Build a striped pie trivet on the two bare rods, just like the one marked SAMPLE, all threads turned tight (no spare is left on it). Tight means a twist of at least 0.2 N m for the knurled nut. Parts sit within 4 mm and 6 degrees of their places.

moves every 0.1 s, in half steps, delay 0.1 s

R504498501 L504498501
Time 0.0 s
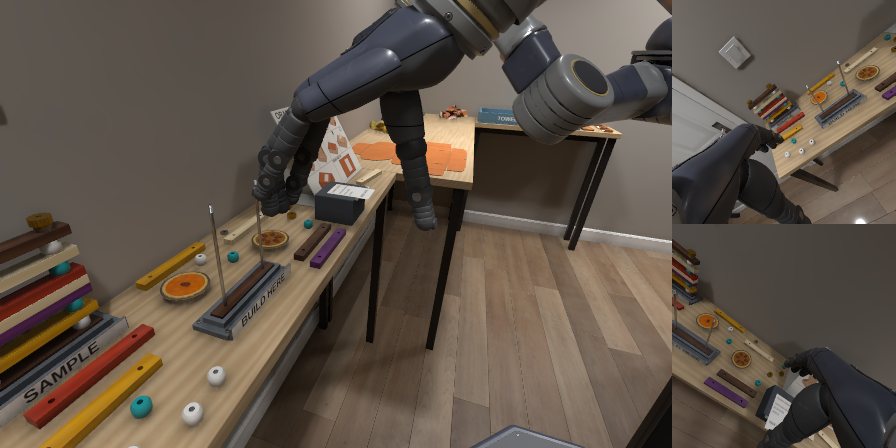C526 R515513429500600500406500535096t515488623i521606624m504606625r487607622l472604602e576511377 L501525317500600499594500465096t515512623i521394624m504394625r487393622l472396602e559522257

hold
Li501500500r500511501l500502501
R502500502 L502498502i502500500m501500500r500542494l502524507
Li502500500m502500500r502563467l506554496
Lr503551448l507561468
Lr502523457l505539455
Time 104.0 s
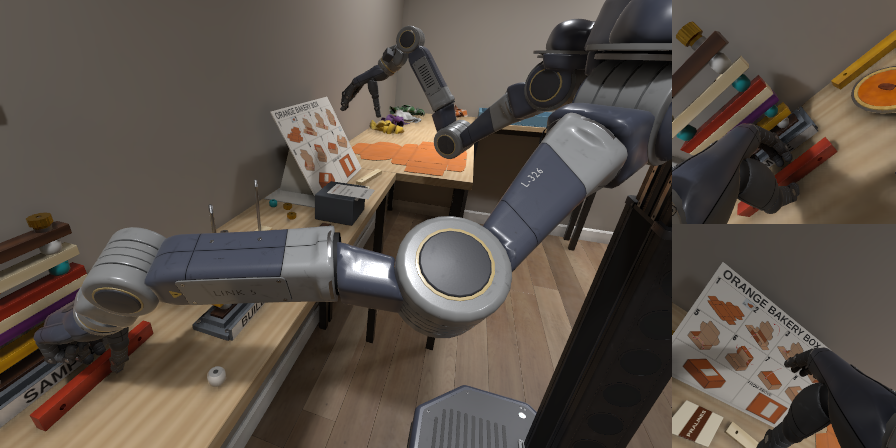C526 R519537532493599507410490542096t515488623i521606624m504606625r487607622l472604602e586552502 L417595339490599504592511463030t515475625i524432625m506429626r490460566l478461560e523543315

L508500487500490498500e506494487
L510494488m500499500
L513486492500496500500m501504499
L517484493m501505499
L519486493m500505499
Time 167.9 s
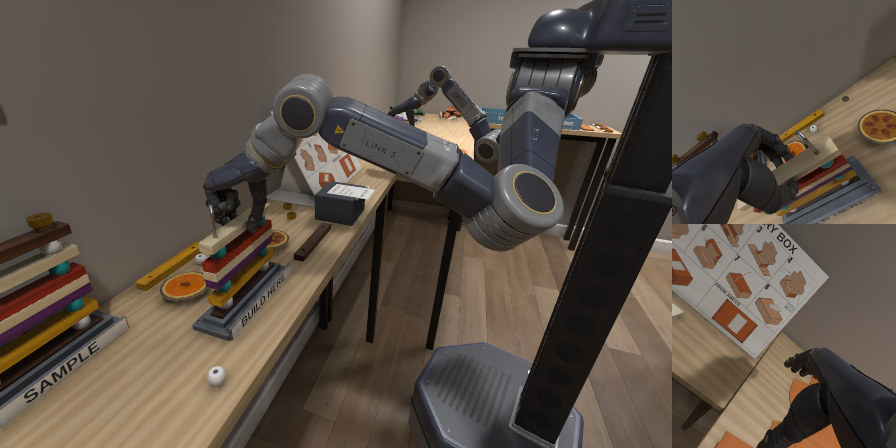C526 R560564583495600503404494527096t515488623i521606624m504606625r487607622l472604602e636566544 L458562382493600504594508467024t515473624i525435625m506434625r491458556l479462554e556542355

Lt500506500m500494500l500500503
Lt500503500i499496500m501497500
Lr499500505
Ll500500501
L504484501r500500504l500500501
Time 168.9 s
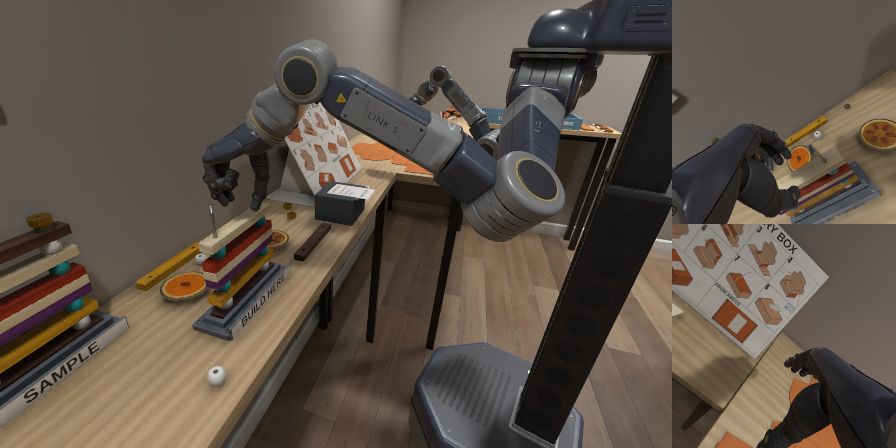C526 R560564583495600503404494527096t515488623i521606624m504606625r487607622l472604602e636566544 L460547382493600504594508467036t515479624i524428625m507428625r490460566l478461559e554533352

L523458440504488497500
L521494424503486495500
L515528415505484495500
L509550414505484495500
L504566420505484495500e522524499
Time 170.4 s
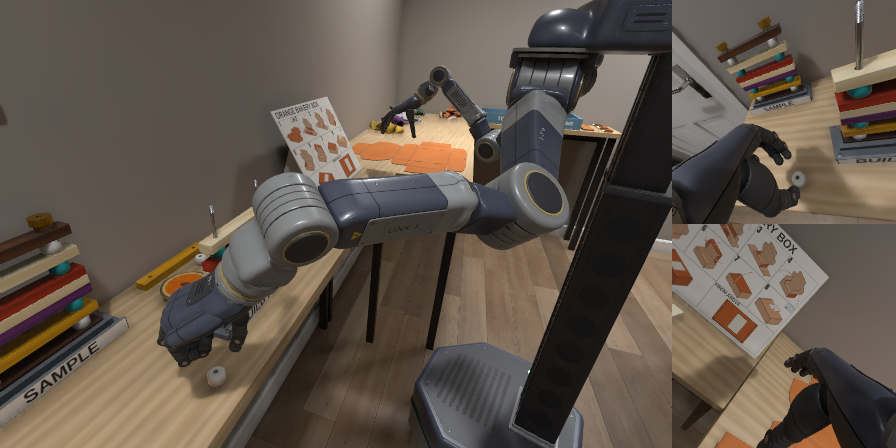C526 R560564583495600503404494527096t515488623i521606624m504606625r487607622l472604602e636566544 L458584334499598518600499507036t515479624i524428625m507428625r490460566l478461559e556541354

L500502498
hold
hold
hold
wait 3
L503512504
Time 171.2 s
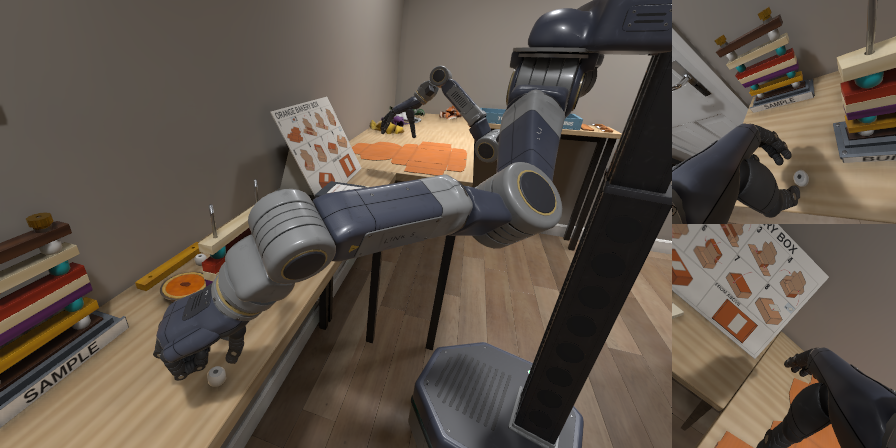C526 R560564583495600503404494527096t515488623i521606624m504606625r487607622l472604602e636566544 L458586333499599517600500507036t515479624i524428625m507428625r490460566l478461559e555541355

L501526506
L501538508
L501538506
L503530506
L503518504
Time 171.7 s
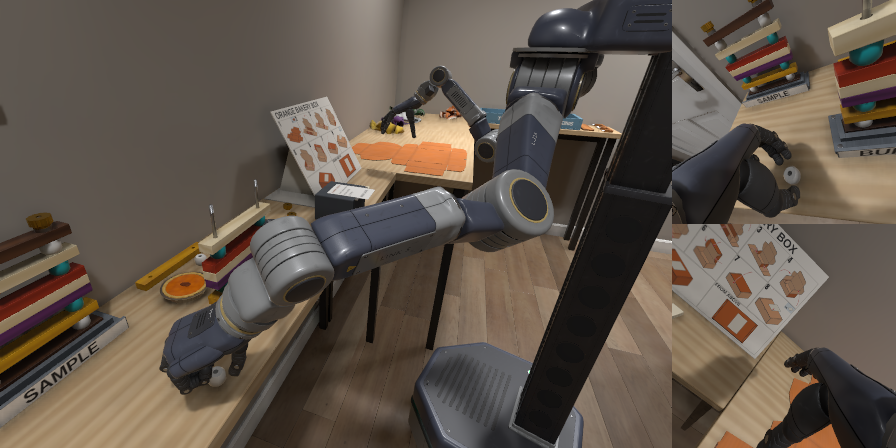C526 R560564583495600503404494527096t515488623i521606624m504606625r487607622l472604602e636566544 L457595335499599517600500507036t515479624i524428625m507428625r490460566l478461559e555545357

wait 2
L502498502
hold
Lt500496500i500504500m500504500
Lt500488500i500512500m500511500
Lt501494499i500503499m500503499r500500499
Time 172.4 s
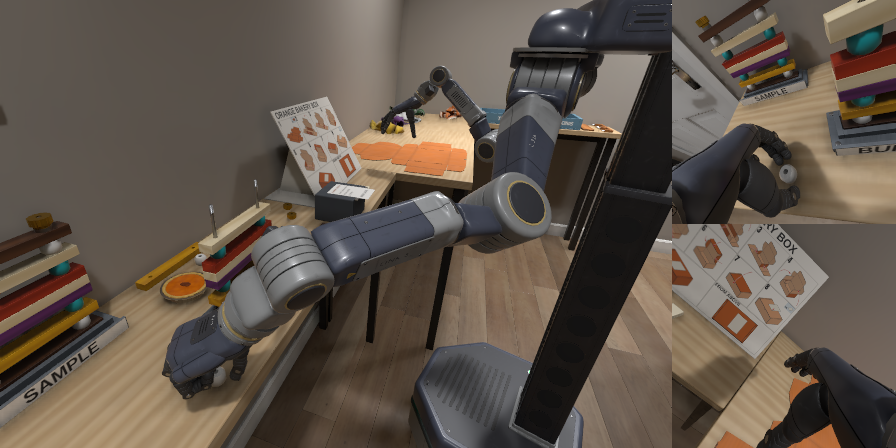C526 R560564583495600503404494527096t515488623i521606624m504606625r487607622l472604602e636566544 L457596335499599517600500507032t515477624i524430625m507430625r490460566l478461559e555545357

Lt501486497i499506499m499507498r500500497l501499498
Lt502479493i498510497m499510496
Lt502479493m499511496r500500497l501499497
L504494499t501482494i499511497r500500497
L504478501l500500498
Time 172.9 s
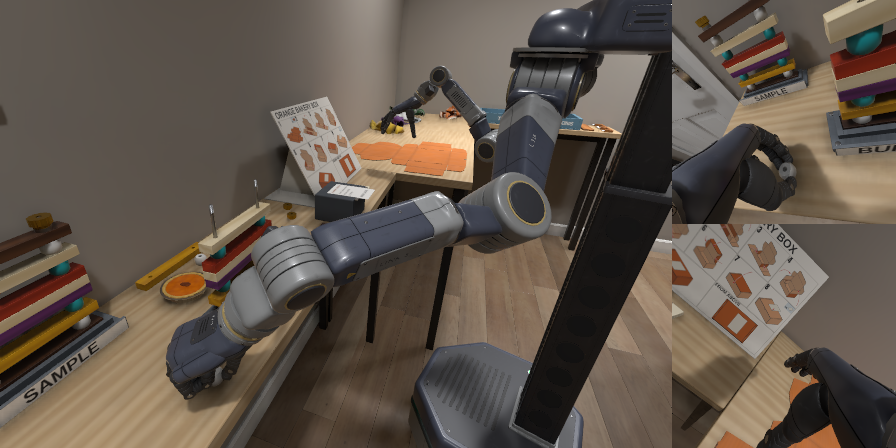C526 R560564583495600503404494527096t515488623i521606624m504606625r487607622l472604602e636566544 L458596335499599517600500507015t516467623i523436625m506437624r490459563l479460556e555545357

L503458504r500500497l500500498
L500430514500510500500l500500498
L498408527500520500500e489460483
L492398538500526500500i498509497r500499497l500499498e482450487
L488398542500528500500
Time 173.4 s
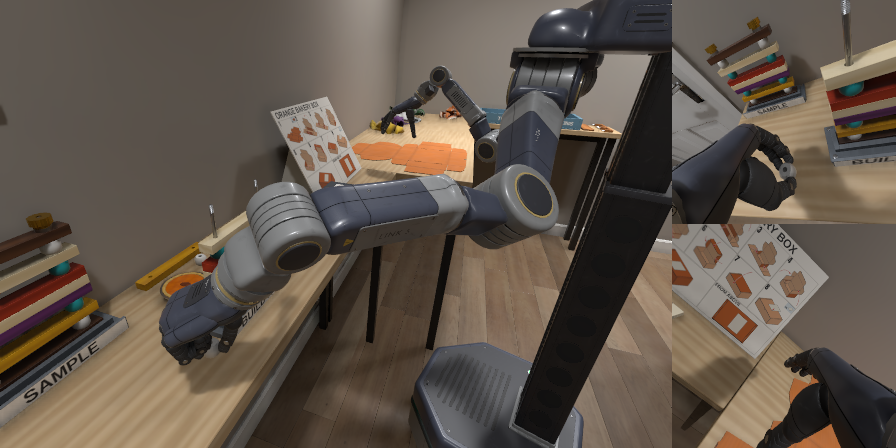C526 R560564583495600503404494527096t515488623i521606624m504606625r487607622l472604602e636566544 L457579339501599517600500497015t515467623i524437625m505437624r490460559l479460554e554538354

L485398545502528500500
L485400545502528500500r500499498l500499498
L485402549500528500500
L488406552500526500500
L492414556502518500500
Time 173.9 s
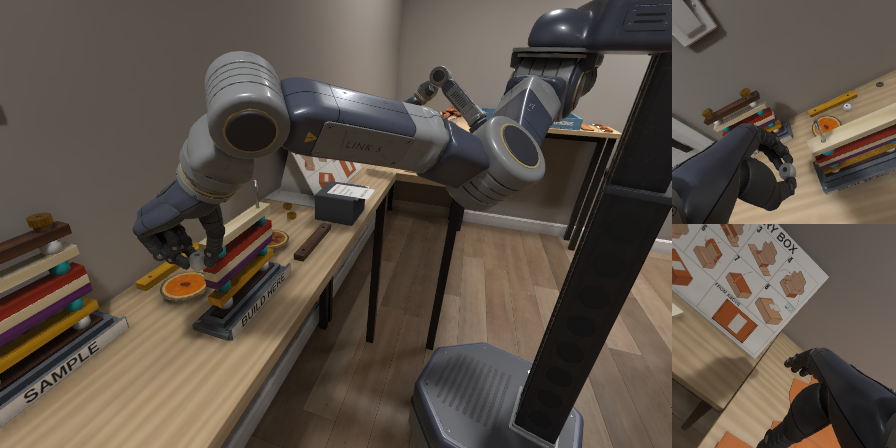C526 R560564583495600503404494527096t515488623i521606624m504606625r487607622l472604602e636566544 L452553351505599516596500471015t515467623i523437625m505437624r490458556l478458551e543523356

L494428555500510500500e483464509
L499452545e490480503
L503474530500502500500e500494502
L504490516
hold
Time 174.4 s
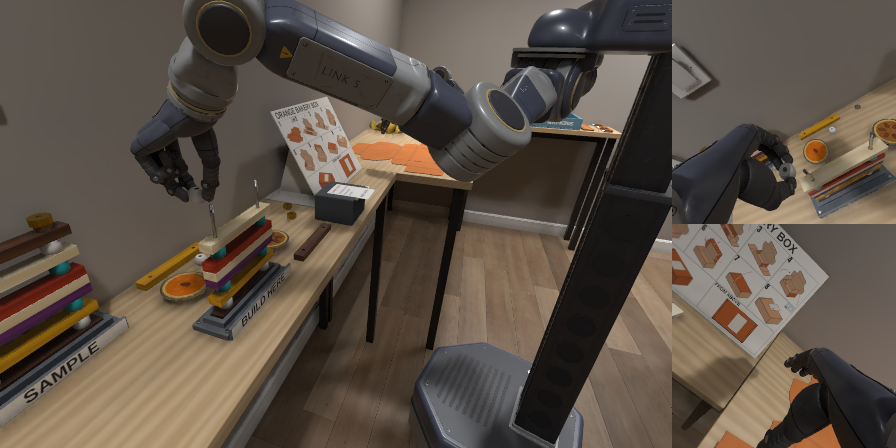C526 R560564583495600503404494527096t515488623i521606624m504606625r487607622l472604602e636566544 L451539363506599516593500464015t515467623i523437625m505437624r490458556l478458550e541518357

hold
L502498500
hold
hold
L510500511
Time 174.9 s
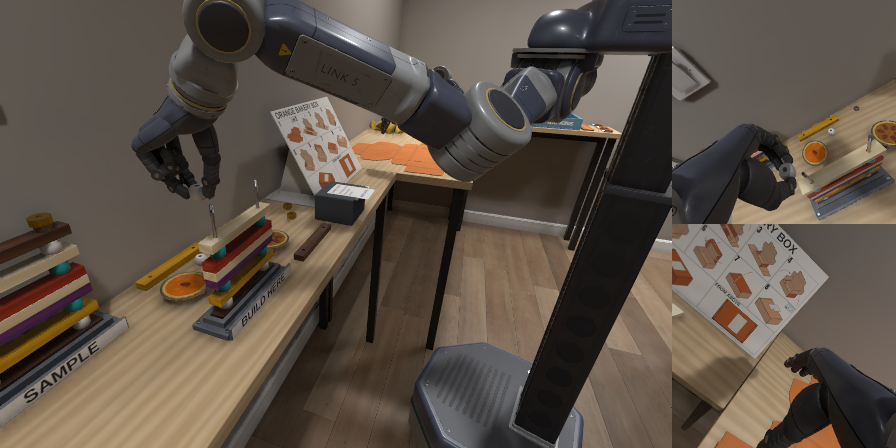C526 R560564583495600503404494527096t515488623i521606624m504606625r487607622l472604602e636566544 L451539363507599516593500464015t515467623i523437625m505437624r490458556l478458550e541518357

L515502518
L515506518
L510510513
L505514507
L504514501
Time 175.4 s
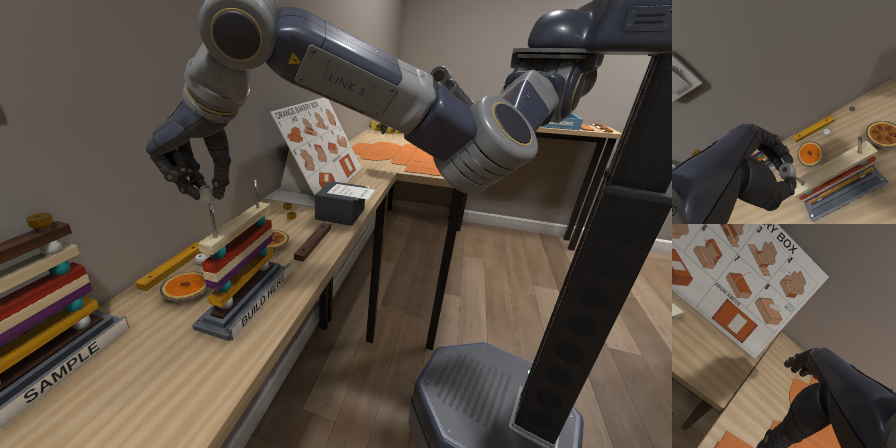C526 R560564583495600503404494527096t515488623i521606624m504606625r487607622l472604602e636566544 L453542367506599516593500464015t515467623i523437625m505437624r490458556l478458550e543523356

L504512499
L504510499
hold
hold
hold
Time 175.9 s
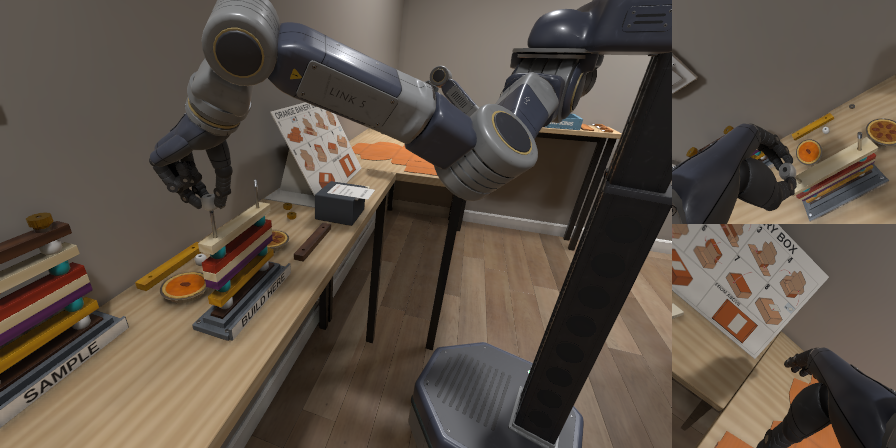C526 R560564583495600503404494527096t515488623i521606624m504606625r487607622l472604602e635566544 L453544367507599516593500464015t515467623i523437625m505437624r490458556l478458550e544524356

L502516502
L502534502
L502544500
L504544499
L504536501
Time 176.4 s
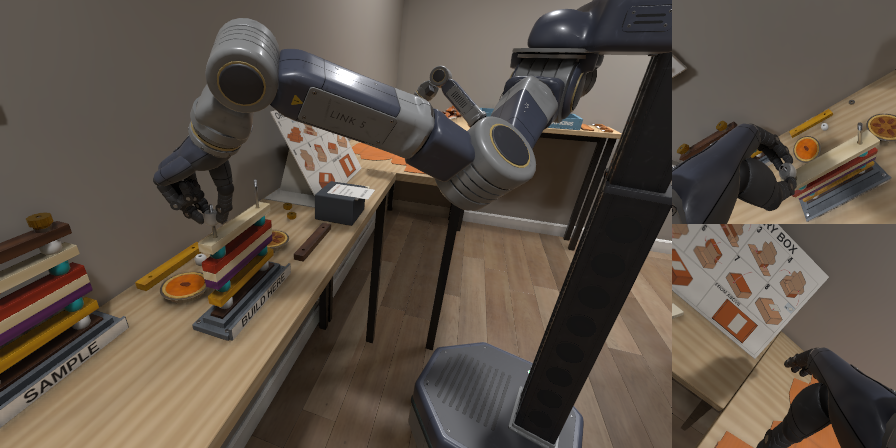C526 R560564583495600503404494527096t515488623i521606624m504606625r487607622l472604602e635566544 L453553367507598516593499464015t515467623i523437625m505437624r490458556l478458550e545530357

L504520501
L502506502
hold
hold
hold
Lt501482493i499510496m501508497r499499500
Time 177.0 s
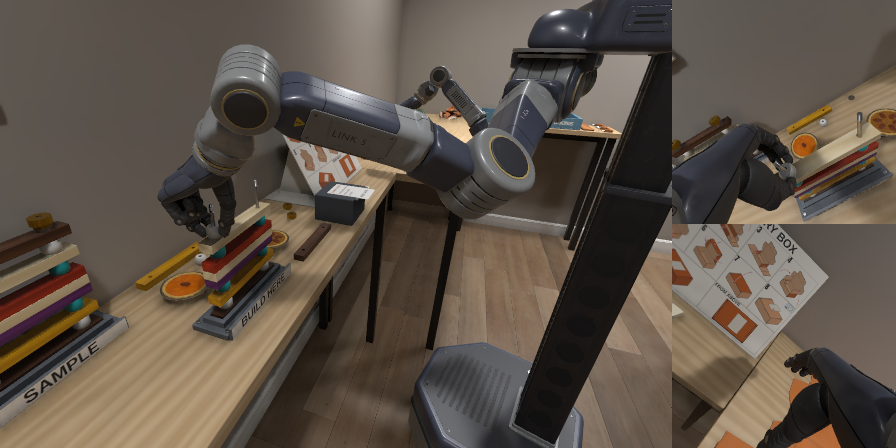C526 R560564583495600503404494527096t515488623i521606624m504606625r487607622l472604602e636566544 L453556367507599516593500464015t515467623i523437625m505437624r490458556l478458550e545531357

Lt500491497i499505499m500504499r500499500
Lt501500500i500500501m499500500r500501500
Lt500501500i500498500m499499500r500501500
Lt500503500i500497500m500497500
Lt500503500i500496500m500496500
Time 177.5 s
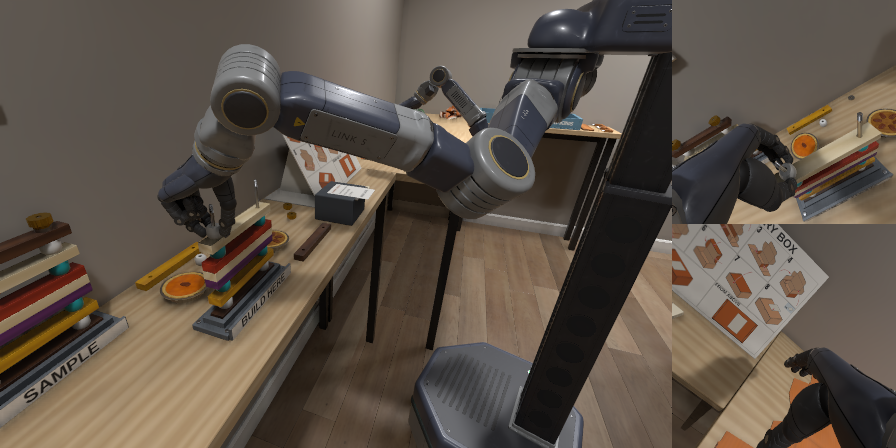C526 R560564583495600503404494527096t515488623i521606624m504606625r487607622l472604602e635566544 L453556367507599516593500464018t515469624i524435625m505436625r490458556l478458550e545531357

Lt500506500i500495500m500494500r500501502l500501501
Lt500506501i500496500m501496500r500501504l501502505
Lt500505501i500497500r500501507l500501504
Lm501499500l501502504
Lt500502500m500499501r500501503l501501504
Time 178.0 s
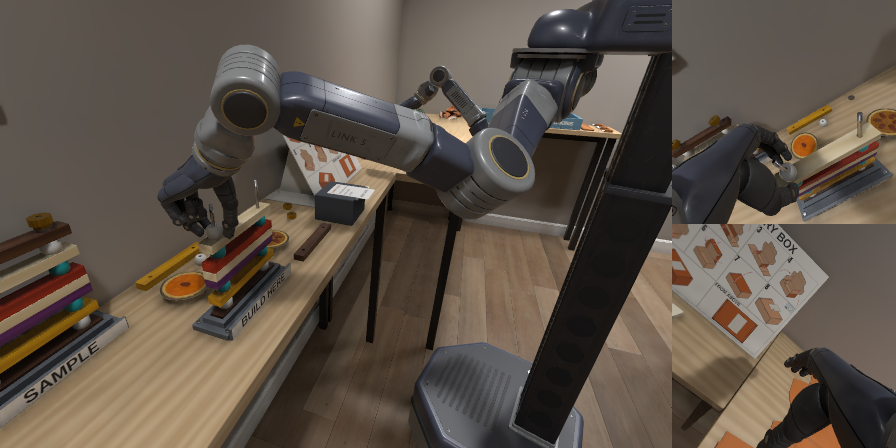C526 R560564583495600503404494527096t515488623i521606624m504606625r487607622l472604602e635566544 L453556367507599516593500464032t515476624i524429625m506430625r490460561l478460555e545531357

L505490503500498500500r500500502l501501504e503492495
L503478510500492500500r500500502
L503456520500482500500r500500502
L503436534500472500500r500500502l500500501
L499430549500466500500
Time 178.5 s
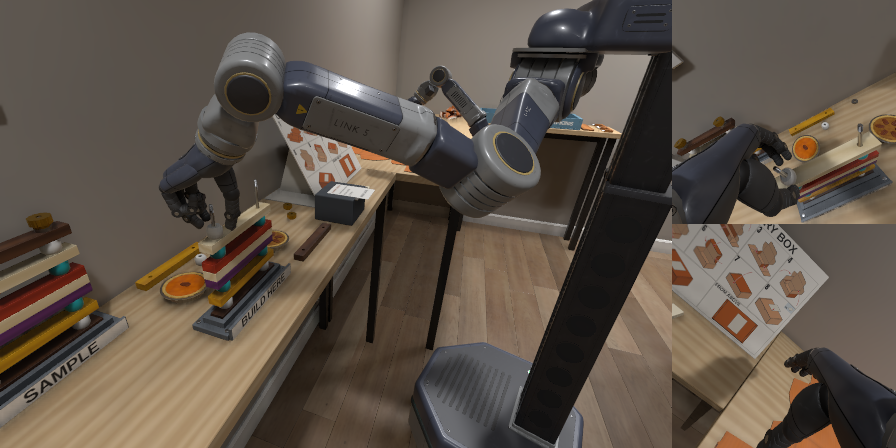C526 R560564583495600504404494527096t515488623i521606624m504606625r487607622l472604602e636566544 L453550370505598517596499473034t515478624i524429625m506429626r490460565l479461559e546529355

L491438560500466500500
L480464566500466500500
L472498567500466500500e476490518
L465530562500466500500
L464552554500466500500
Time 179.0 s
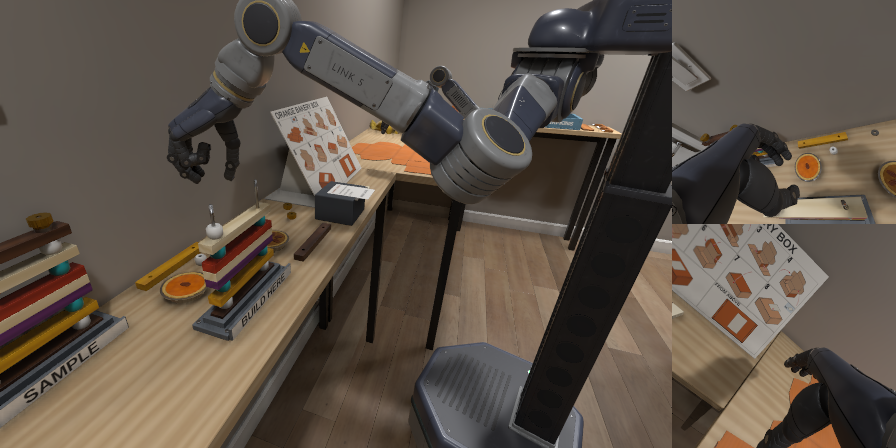C526 R560564583495600503404494527096t515488623i521606624m504606625r487607622l472604602e636566544 L448542387500599517600499505034t515478624i524429625m506429626r490460566l479461559e541526359

L465566548500464502500
L468572541500464502500
L469574537500464500500
L469574537500464500500e472518543
L469576535500464500500e471516547
